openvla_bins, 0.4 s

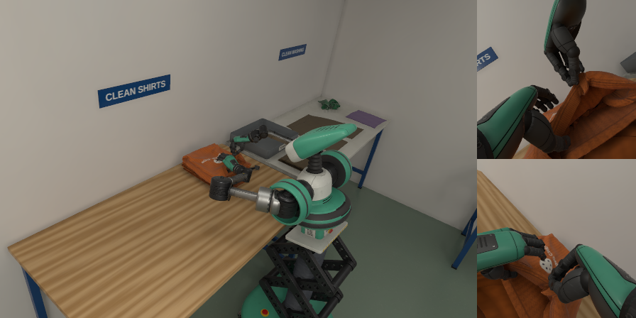R -29 -33 2010, -37 82 43, -91 -42 1, 0, tips 16 37 122, 21 44 124, 6 47 125, -13 47 122, -28 49 109. L -79 32 1987, -50 24 83, 35 93 -6, 65, tips 15 -8 124, 21 -89 126, 4 -86 125, -12 -86 121, -27 -84 110. Base. Camera 1964, 11 -85 -51

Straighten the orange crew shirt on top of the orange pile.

128 128 128 128 128 128 0 128 128 128 128 128 128 128 128 128 128 128 128 128 128 128 127 130 129 128 128 128 136 128 125 128 128 132 128 128 133 128 128 133 128 128 134 128 128 128 128
